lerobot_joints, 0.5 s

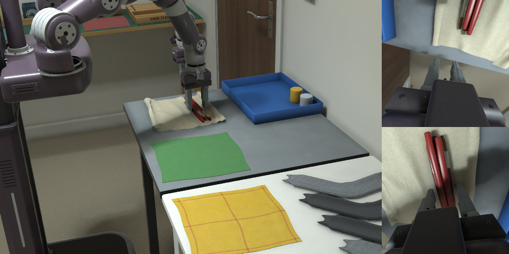R joints -24 67 6 77 2 30 -73, 493 11 28, -1 2 -100, 99 10 0, 46. L joints -1 55 13 85 2 26 -86, 508 179 63, 1 -2 -100, -100 -10 -1, 26. Torso joints 772. Base. Camera 70 -1647 766, 21 88 -43, 97 -25 -5
{"right_j1.pos": -24.3, "right_j2.pos": 67.2, "right_j3.pos": 6.0, "right_j4.pos": 76.7, "right_j5.pos": 2.2, "right_j6.pos": 29.8, "right_j7.pos": -73.3, "right_grip.pos": 49, "left_j1.pos": -0.8, "left_j2.pos": 55.0, "left_j3.pos": 13.1, "left_j4.pos": 85.1, "left_j5.pos": 2.4, "left_j6.pos": 26.3, "left_j7.pos": -85.9, "left_grip.pos": 28, "t1.pos": 772.4, "forward.pos": 0.0, "left.pos": 0.0, "turn_left.pos": 0.0}

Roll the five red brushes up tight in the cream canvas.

{"right_j1.pos": -24.6, "right_j2.pos": 68.7, "right_j3.pos": 6.2, "right_j4.pos": 75.6, "right_j5.pos": 2.1, "right_j6.pos": 29.1, "right_j7.pos": -72.8, "right_grip.pos": 49, "left_j1.pos": -0.8, "left_j2.pos": 55.0, "left_j3.pos": 13.1, "left_j4.pos": 85.1, "left_j5.pos": 2.4, "left_j6.pos": 26.3, "left_j7.pos": -85.9, "left_grip.pos": 28, "t1.pos": 772.4, "forward.pos": -0.1, "left.pos": 0.0, "turn_left.pos": 0.0}
